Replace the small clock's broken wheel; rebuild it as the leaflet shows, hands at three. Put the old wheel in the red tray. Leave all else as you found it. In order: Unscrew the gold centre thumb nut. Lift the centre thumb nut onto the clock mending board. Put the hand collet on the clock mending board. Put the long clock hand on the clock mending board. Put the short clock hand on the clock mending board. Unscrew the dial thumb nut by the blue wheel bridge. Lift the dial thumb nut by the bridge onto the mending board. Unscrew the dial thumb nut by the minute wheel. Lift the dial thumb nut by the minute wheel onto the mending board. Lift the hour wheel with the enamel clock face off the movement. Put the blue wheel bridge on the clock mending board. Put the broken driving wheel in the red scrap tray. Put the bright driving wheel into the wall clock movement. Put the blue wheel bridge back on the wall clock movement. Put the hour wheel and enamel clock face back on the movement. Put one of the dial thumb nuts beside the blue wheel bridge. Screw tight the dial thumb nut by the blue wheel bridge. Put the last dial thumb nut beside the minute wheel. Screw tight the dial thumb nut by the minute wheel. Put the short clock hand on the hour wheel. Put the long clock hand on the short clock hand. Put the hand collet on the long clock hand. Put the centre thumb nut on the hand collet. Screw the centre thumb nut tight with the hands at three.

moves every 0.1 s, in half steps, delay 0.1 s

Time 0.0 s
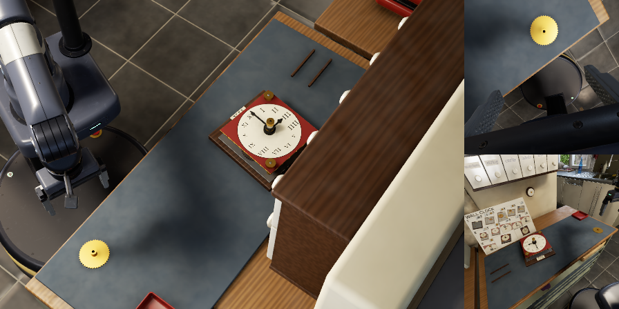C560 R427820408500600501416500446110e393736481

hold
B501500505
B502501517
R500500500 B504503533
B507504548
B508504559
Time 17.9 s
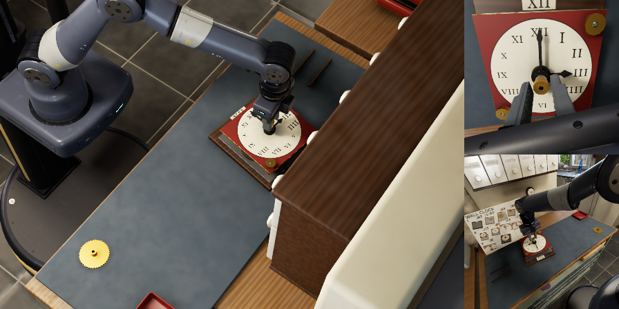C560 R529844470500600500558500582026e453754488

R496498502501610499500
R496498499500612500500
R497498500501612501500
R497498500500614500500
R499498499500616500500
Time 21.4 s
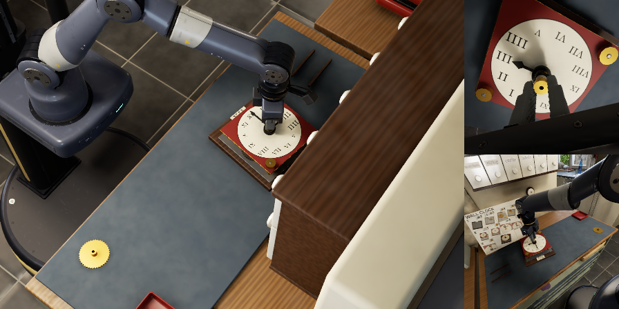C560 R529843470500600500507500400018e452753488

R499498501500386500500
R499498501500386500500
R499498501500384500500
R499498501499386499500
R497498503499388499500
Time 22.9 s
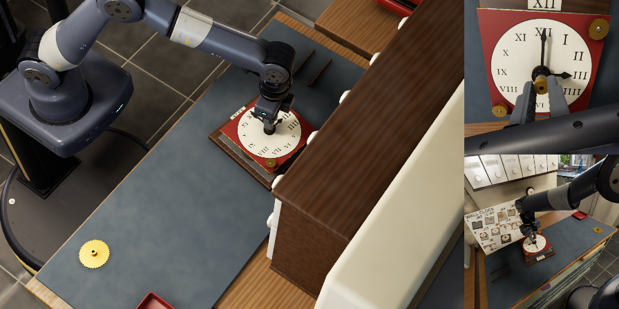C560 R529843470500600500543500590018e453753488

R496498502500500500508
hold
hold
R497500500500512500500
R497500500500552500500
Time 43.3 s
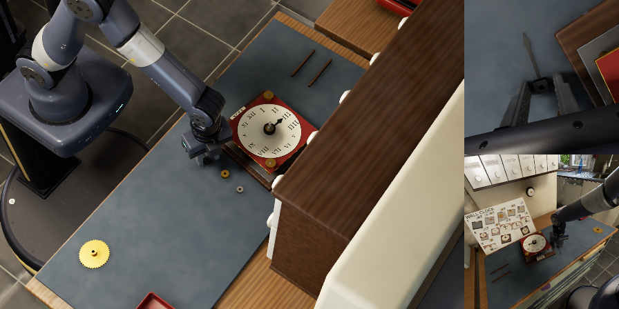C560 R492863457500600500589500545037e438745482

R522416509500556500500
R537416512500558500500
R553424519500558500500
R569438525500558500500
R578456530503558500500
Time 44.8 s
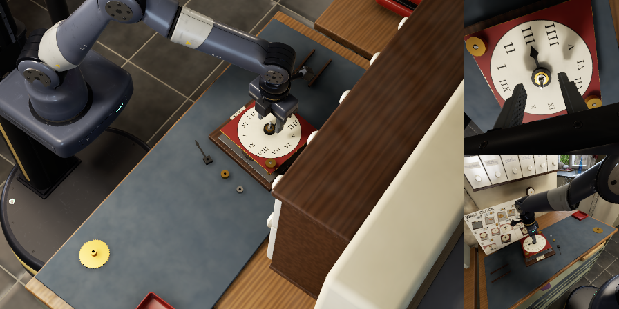C560 R529845470500600500571500430044e453754488

hold
hold
hold
R497510500
R496522499500502500500
R496524499
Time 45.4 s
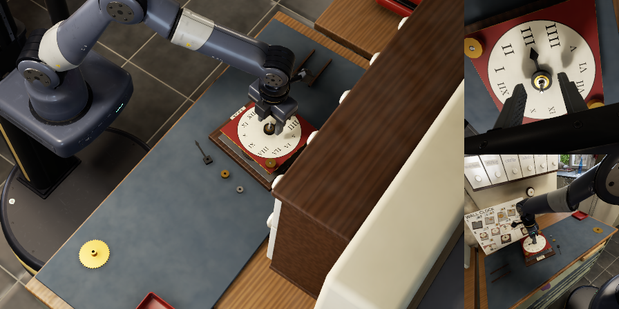C560 R529847470500600500571500430044e454754488

R499518499
R497510500
hold
hold
R497498500500500500480
hold
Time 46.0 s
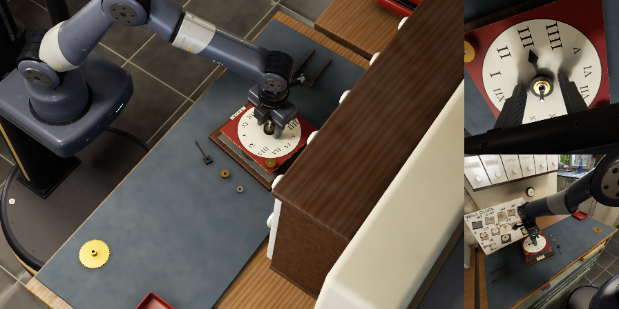C560 R529851470500600500571500429044e455756487

hold
hold
hold
R499498499
R499496499500500500493
R497478500500500500504
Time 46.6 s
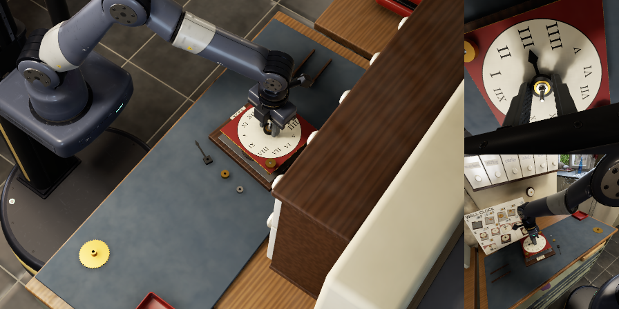C560 R529851470500600500571500429029e455756487

R497460500
R497450500
R499454499
R497472500
R497490500
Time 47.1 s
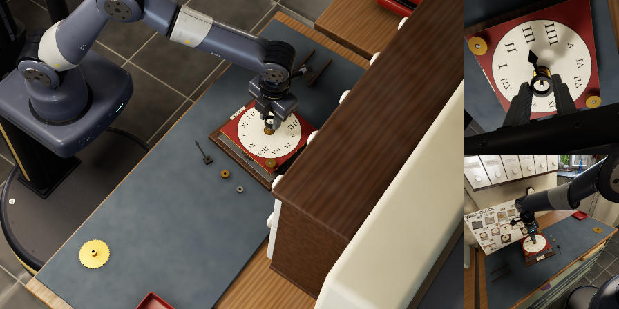C560 R529842470500600500571500429029e452753488

hold
hold
R489488476
R481480450
R471484425
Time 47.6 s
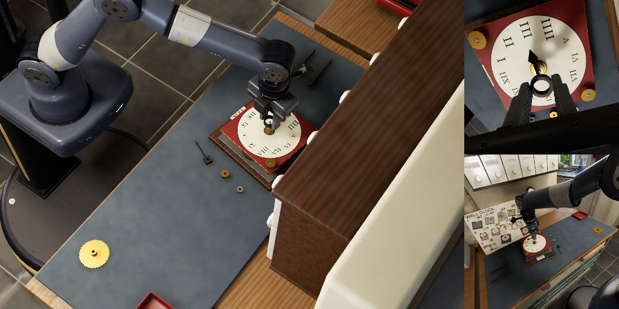C560 R528840469500600500571500429029e451753487

R463496407
R461502397
R461504397
R461512400
R463522404
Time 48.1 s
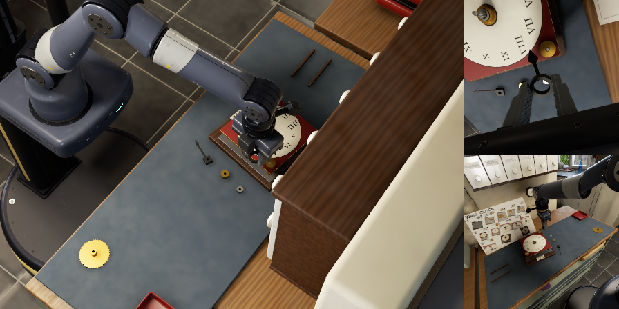C560 R520839444500600501571501429029e448753477

R466540410
R469560421
R477580439
R484588461
R491574481
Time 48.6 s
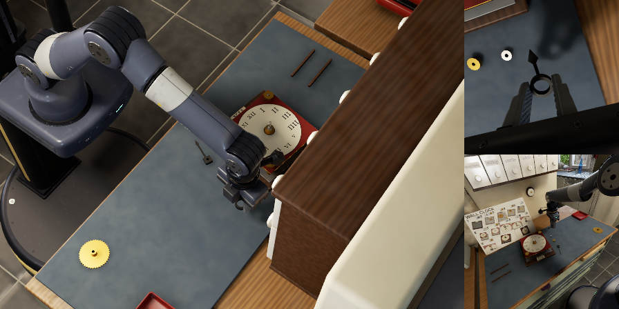C560 R512855420500600501571501429029e449759464

R495550493
R497526500
R499510501500500500515
R499502501
hold
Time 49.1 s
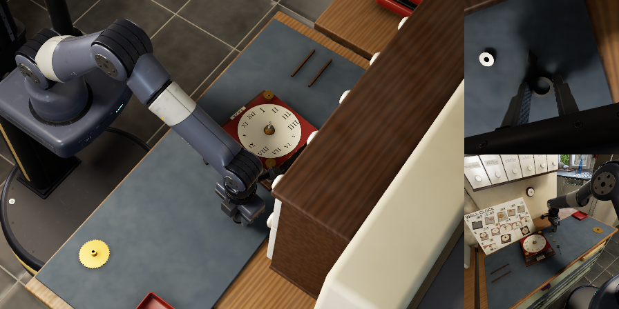C560 R511865418500600501571501429036e452764461

hold
hold
hold
R499480501500534500494
R500460503500572500500
R502452507500592500500
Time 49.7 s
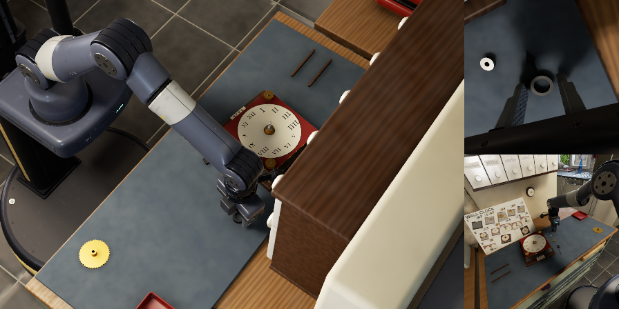C560 R511863419500600501557501418038e452764461

R505452510500600500500
R508452515500604500500
R509456519500604500500
R514460526500606500500
R518464530500606500500
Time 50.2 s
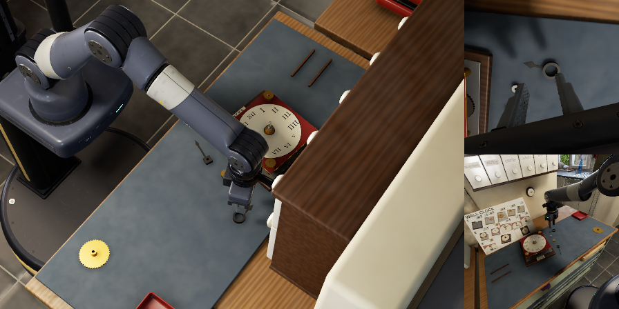C560 R514850423500600500465500406038e449759465

R521470533501606499500
R523476537501608499500
R523484540500606500500
R525486541500606500500
R525490541501606499500
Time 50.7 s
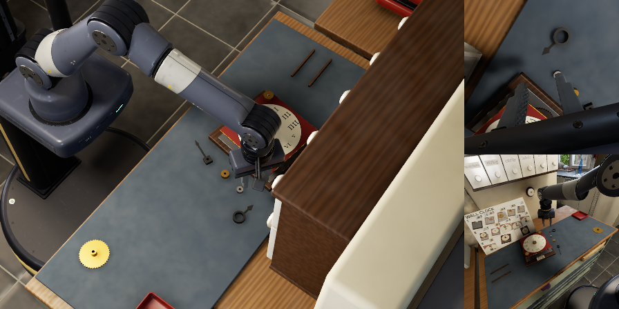C560 R520844433500600500402500479038e450757470

R526494543501608499500
R525498541501606501500
R525502541501604501500
R521508533501604499500
R515512525501598499500
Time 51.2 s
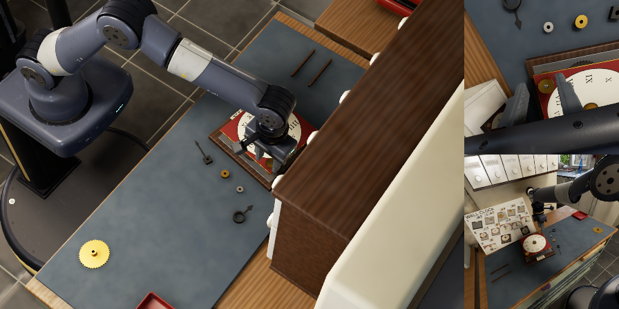C560 R528844444500600501430499572038e454758475

R506510514500560500500
hold
R496498499500504500500
R496498499
hold
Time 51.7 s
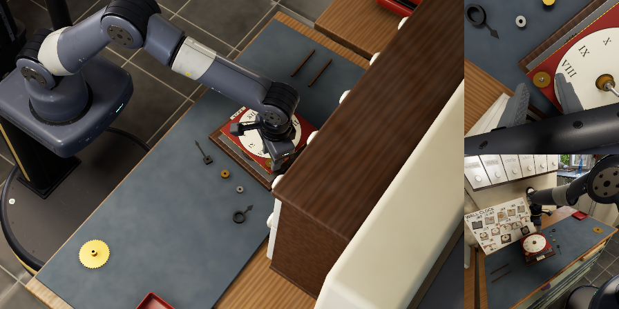C560 R529845446500600501461499592038e456759476

R497500500
R497510500
R497520500
R497526500
R497524500
R497514500
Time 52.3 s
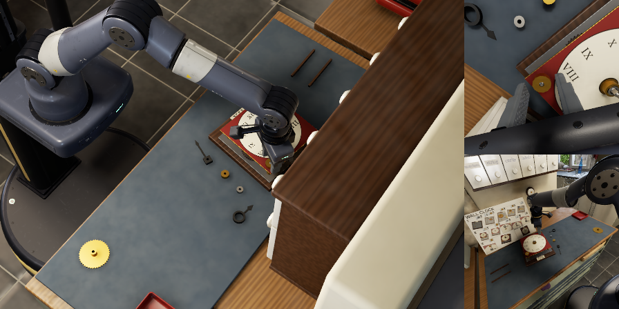C560 R529850446500600501461499592038e457760476

hold
hold
R497496500499500499480
hold
hold
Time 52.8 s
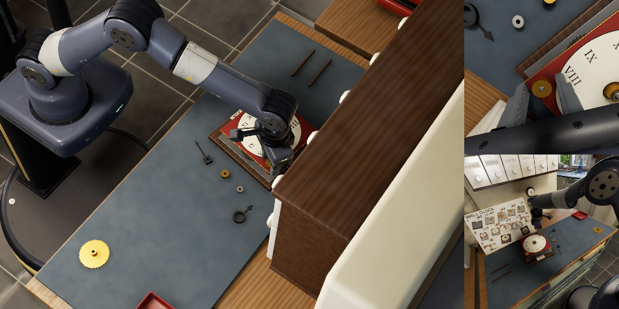C560 R529852446500600501461499592038e457761476

hold
hold
hold
R499498501500500500493
R499498501500500500504
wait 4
R497498500500452500500
R497498500500402500500
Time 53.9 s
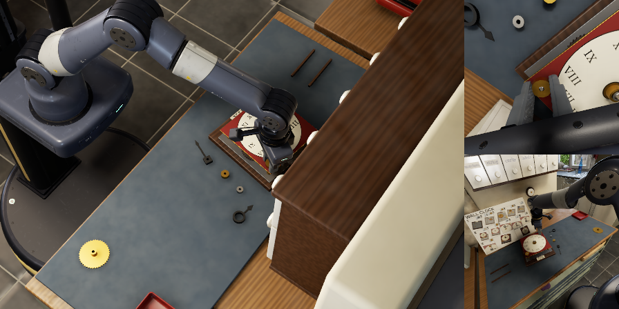C560 R529851446500600500461500592023e457761476

R497498500500384500500
R499498501500386500500
R499498501500384500500
R499498501500382500500
R499498501500384500500
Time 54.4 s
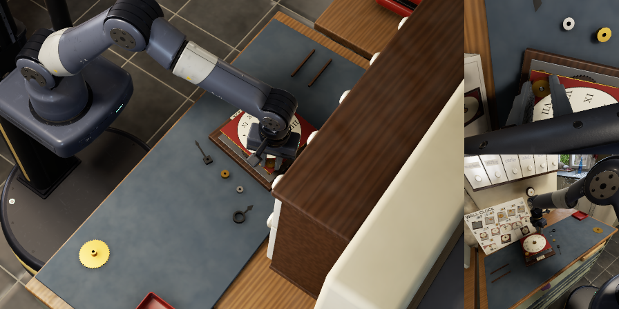C560 R529851446500600501401500516023e457761476

R499498501500384500500
R499498501500382500500
R499498501499384499500
R499498501499384499500
R499498501500382500500
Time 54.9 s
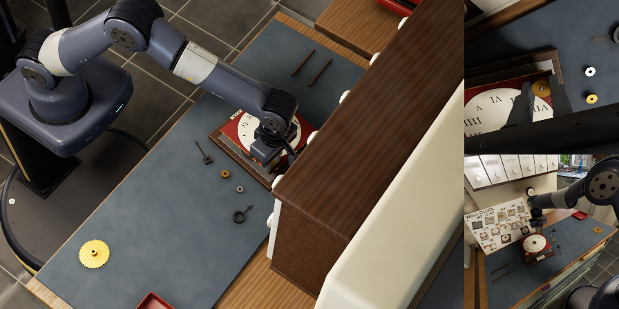C560 R529851446500600501433500426023e457761476

R499498501500384500500
R499498501500384500500
R499498501500384500500
R499498501500384500500
R499498501501384499500
